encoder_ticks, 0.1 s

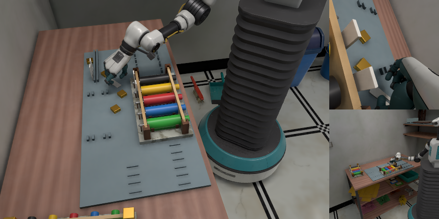R joints 24 24 70 5 -56 4, 555 -486 859, -1 -25 -97, 98 -21 5, 21, tips 16 22 106, 17 71 107, 6 44 74, -10 40 66, -22 39 59. Torso joints 408. Base. Camera 1210 128 1621, -59 -34 -73, -50 87 -1
2321,2318,2839,2102,1413,2096,21,16,22,106,17,71,107,6,44,74,-10,40,66,-22,39,59,408,0,0,2048

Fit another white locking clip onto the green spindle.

2324,2312,2824,2088,1421,2109,19,16,23,106,17,70,108,6,44,75,-10,41,66,-21,39,59,408,0,0,2048
